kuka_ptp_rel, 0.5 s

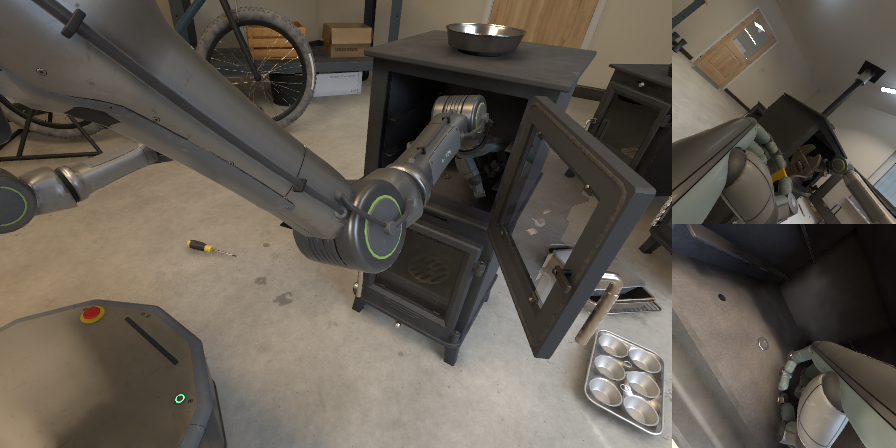R joints 34 22 68 8 -57 -16, 813 -439 508, 15 -38 -91, 97 23 6, 4, tips 12 39 128, 30 70 130, 7 53 90, -11 48 81, -25 48 72. L joints 6 -6 91 87 -51 -5, 581 -13 599, 0 -100 0, -98 0 -18, 4, tips 20 -39 129, 22 -68 130, 8 -53 74, -12 -52 66, -26 -50 60. Torso joints 461. Camera 55 -580 921, 66 46 -59, 59 -81 3

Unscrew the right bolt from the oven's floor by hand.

R: GRIP(0.0)
R: SET_thumb({thumb_x 5.1, thumb_y 11.3, thumb_z -3.1})
R: SET_index({index_x -2.9, index_y -11.8, index_z -3.0})
L: GRIP(0.0)
